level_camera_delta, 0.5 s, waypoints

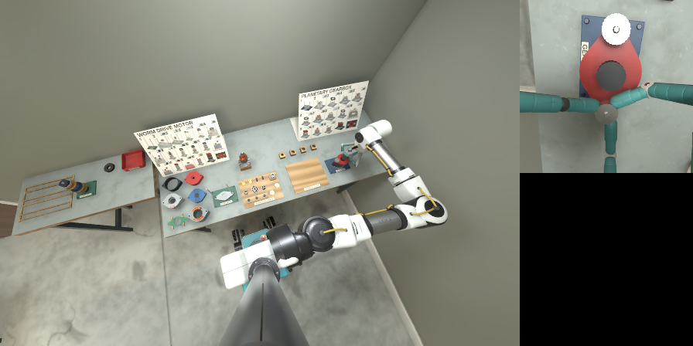R 524 944 454, 0 100 0, 14 0 99, 18, tips 0 -15 165, 15 3 166, -11 12 166. Base. Camera 1009, -1 93 36, 100 1 0

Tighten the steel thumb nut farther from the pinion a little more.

R501499500500512500485t500521486i470498483m517473482
